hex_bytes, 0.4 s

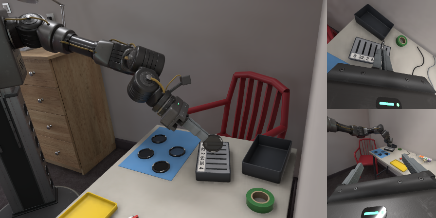R -630 193 501, 93 12 34, 36 -24 -90, 110. L 69 369 616, 71 68 -20, -17 -12 -98, 4. Camera 1260, -4 42 91, 99 10 0

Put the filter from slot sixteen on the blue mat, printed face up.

7FD8038038008008000007BA56A68964D70C4EEFFC
